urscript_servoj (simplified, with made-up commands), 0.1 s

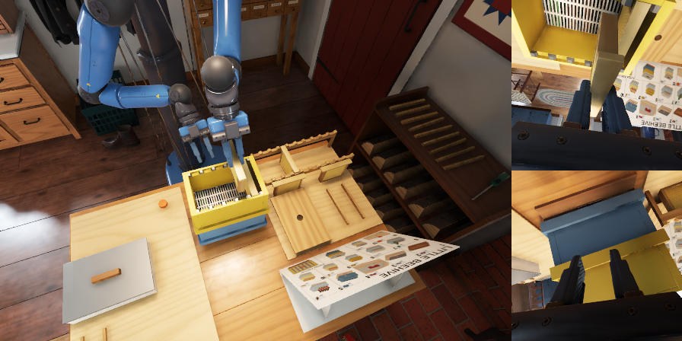R joints -30 -38 140 -38 -71 67, 342 -214 178, 70 -27 -66, 50 85 18, 35. L joints -50 43 89 -9 -103 14, 519 -250 354, 43 -26 -87, 52 85 0, 19. Torso joints 720. Base. Camera 804 -547 921, -33 45 -83, 78 63 4
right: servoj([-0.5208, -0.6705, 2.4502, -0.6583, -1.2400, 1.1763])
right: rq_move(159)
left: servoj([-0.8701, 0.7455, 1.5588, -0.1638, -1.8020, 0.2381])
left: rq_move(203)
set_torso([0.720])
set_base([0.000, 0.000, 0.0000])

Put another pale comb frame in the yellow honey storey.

left: servoj([-0.8680, 0.7340, 1.5583, -0.1581, -1.7857, 0.2369])
left: rq_move(255)
set_base([0.000, 0.000, -0.0001])
